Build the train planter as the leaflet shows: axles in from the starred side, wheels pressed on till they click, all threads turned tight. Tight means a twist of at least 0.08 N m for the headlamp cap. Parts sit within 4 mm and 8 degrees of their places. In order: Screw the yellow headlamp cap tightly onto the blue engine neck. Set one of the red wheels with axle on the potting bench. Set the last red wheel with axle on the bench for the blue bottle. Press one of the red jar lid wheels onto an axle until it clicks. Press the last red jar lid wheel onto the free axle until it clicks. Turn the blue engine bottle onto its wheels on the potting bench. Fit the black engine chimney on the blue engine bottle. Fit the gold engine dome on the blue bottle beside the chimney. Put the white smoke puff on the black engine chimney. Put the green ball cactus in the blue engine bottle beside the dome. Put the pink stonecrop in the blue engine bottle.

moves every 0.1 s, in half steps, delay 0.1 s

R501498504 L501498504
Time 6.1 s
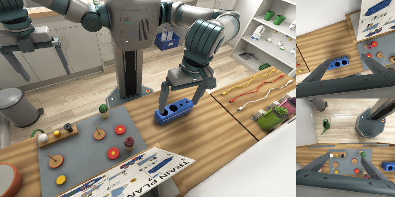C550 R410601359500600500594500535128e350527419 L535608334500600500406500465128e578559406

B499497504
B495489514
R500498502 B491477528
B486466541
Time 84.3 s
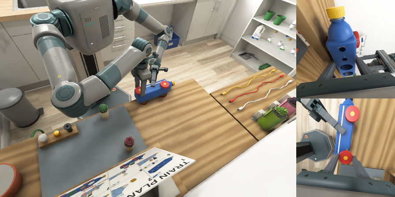C550 R498653392500600500549500413055e441600332 L516668408492500400501400500069e539648556

R527514516
R514516510
R503514504
R498508500
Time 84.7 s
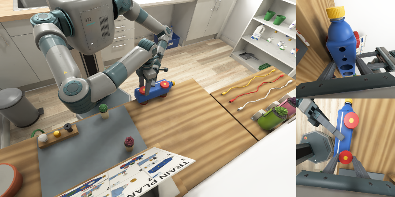C550 R504655395500600500549500413055e445599335 L516668408492500400501400500069e539648556

R498504498
hold
hold
R498498500
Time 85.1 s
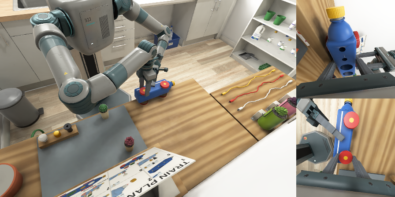C550 R504656395500600500549500413055e445600335 L516668408492500400501400500069e539648556

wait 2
R498506500
R498514500
R498518500
R498518500
R498520500
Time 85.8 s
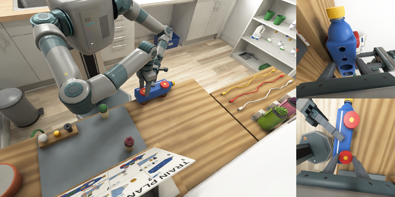C550 R504657395500600500549500413055e445601335 L516667408492500400501400500069e539648556

R498522500
hold
R496518501
R496510501
R496502501
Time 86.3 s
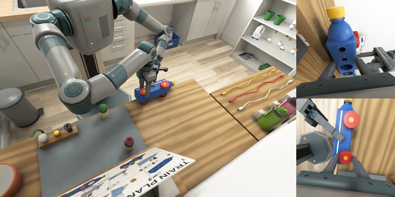C550 R504658395501600500548499413055e445601335 L516667408492500400501400500069e539648556

R496498501
R496496501
hold
hold
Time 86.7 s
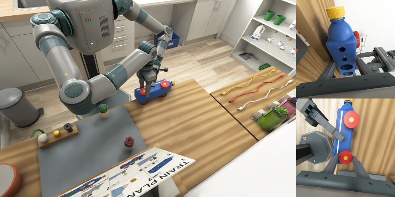C550 R504658395500600500549500413055e445601335 L516668408492500400501400500069e539648556

hold
hold
R498498500500500500513
hold
hold
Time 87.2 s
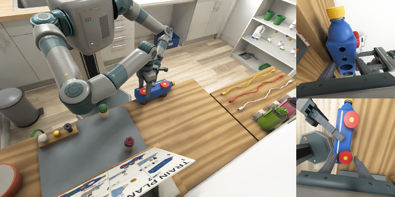C550 R504658395500600500549500413068e445601335 L516667408492500400501400500069e539648556

hold
R498488498
R496470499
R480450489
R450440470
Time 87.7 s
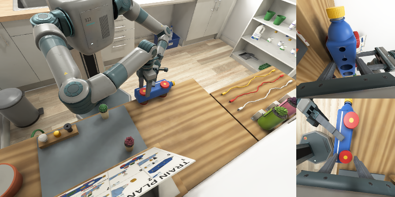C550 R504655395500600500549500413068e445600335 L516668408492500400501400500069e539648556

R418446448
R394460431502498500500
R383476425 L497490496502500500500
R377488422 L499476494507500503500
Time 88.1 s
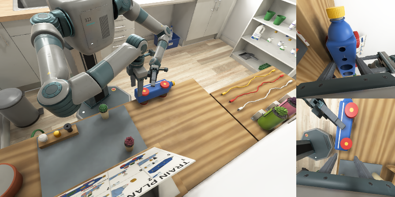C550 R491647386501600500549500413068e434595328 L516667408492500400501400500069e539648556

R377494422 L504462489514500508500
R377498422 L509456480525500514500
R377500422 L516460473534500518500
R377500422 L521470468540500521500
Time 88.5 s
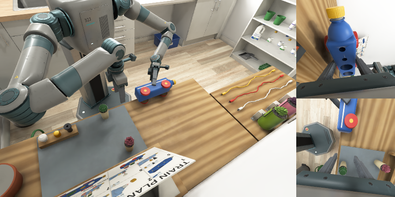C550 R470646373501600501549500413068e409595319 L517662405492509401507401491069e546639552

R377500424 L524478465543502523500
R377500424 L524486463543502523500
R377500424 L524490463542500521500
R377502424 L524492463542500521500
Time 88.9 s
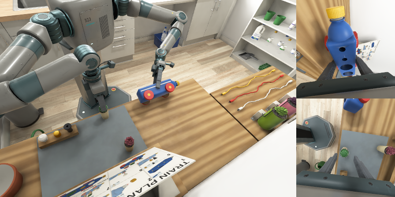C550 R449646359501600501549500413068e381594316 L521659399488531406520407468069e560613538

R379504424 L524494463542500521500
R379512426 L526496463543500523500
R386520429 L526496463543498523500
R395530437 L526496463542498521500
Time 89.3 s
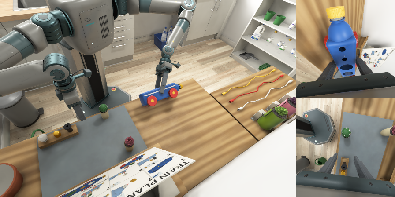C550 R429647346501600501549501413068e350591322 L525658392482551416531422446069e565586521

R416536450 L524496465542500521500
R443536467 L524498465542500521500
R471530483 L526498465542500521500
R489522494 L526498465542498521500
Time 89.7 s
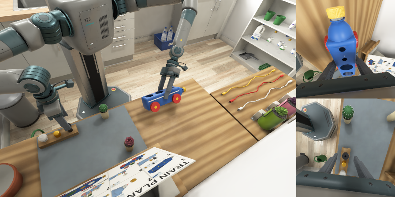C550 R415654338501600501549501413068e331588331 L529658386474567431541443429069e559560499

R496514499498500500500 L525500467540498521500
L521504470540500521500
L520510474542500521500
L518516476542500521500
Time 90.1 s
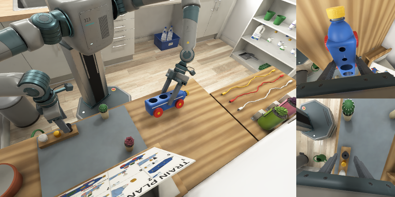C550 R414656337500600501549500413068e329588332 L533659380464578449547467418069e548547478

L517522479540498519500
L511528484534498518500
L506530491525500514500
L502530500516500509500
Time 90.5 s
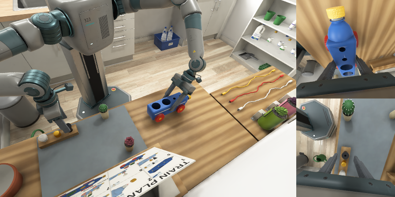C550 R414656337500600500549500413068e329588332 L536663376454583467549493413069e544555464

L500524502509500505500
L501516504
L498508502
L500502502
